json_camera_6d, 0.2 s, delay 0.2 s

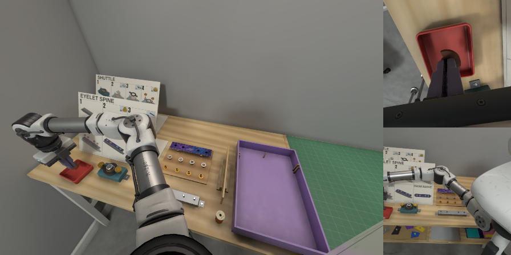R -518 161 612, 0 75 66, 34 -62 71, 4. Base. Camera 585, 0 -76 -65
{"arm": {"position": [-0.518, 0.161, 0.612], "rotation": [-0.942, -0.221, 0.254, 0.336, -0.623, 0.706], "gripper": 0.004}, "base": [0.000, 0.000, 0.000]}

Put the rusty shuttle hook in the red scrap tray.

{"arm": {"position": [-0.519, 0.165, 0.619], "rotation": [-0.941, -0.223, 0.254, 0.338, -0.624, 0.705], "gripper": 0.000}, "base": [0.000, 0.000, 0.000]}
